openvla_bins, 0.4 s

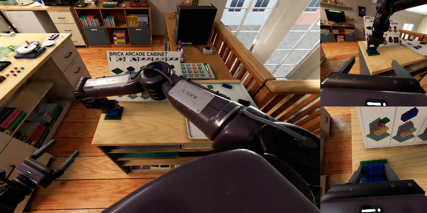R -278 5 727, 0 13 99, 100 0 0, 62. L -378 165 482, 36 -59 72, 93 29 -23, 110. Base. Head -31 51. Camera 610, 0 -63 -78

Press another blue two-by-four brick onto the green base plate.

128 133 133 127 128 128 122 128 128 128 128 128 128 255 128 128 128 128 128
